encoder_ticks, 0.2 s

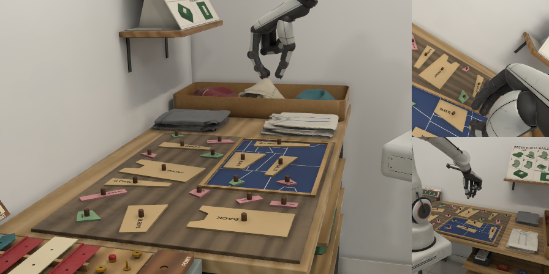R joints -13 -14 130 -6 31 -10, 519 130 270, 1 0 -100, 97 25 0, 18, tips 22 47 176, 33 86 178, 9 86 178, -14 57 94, -30 55 84. Torso joints 533. Base. Camera -317 1322 503, 65 -71 -27, -75 -66 -3
1902,1894,3523,1975,2398,1930,18,22,47,176,33,86,178,9,86,178,-14,57,94,-30,55,84,533,0,0,2048

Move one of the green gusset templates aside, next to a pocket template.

1905,1893,3524,1982,2398,1922,21,22,45,177,34,88,178,9,88,178,-14,56,94,-30,55,84,533,5,34,2048
